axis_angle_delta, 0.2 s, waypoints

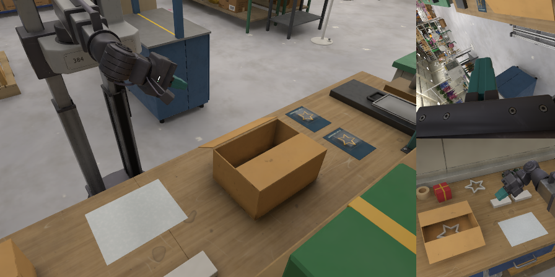R 599 114 382, 0 83 -55, 0 -55 -83, 0. Camera 1191 -216 750, -62 45 -64, 58 81 0

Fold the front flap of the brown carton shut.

position: 0.0 0.0 -2.7; rotation: 1.00 -0.01 0.03 0.2
